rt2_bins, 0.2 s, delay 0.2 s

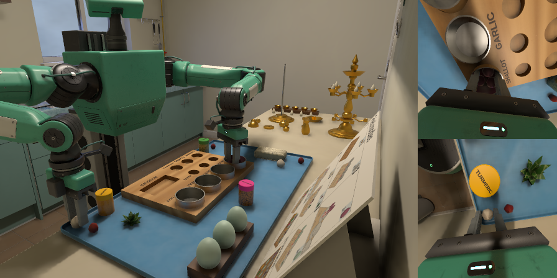R 359 -451 27, 1 0 -100, 100 -1 1, 28. L 540 -9 40, 0 0 -100, -86 50 0, 35. Camera 908 -773 401, -49 82 -32, 86 51 -1

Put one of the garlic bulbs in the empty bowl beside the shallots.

0 128 128 128 128 128 128 202 128 128 128 129 128 128 197
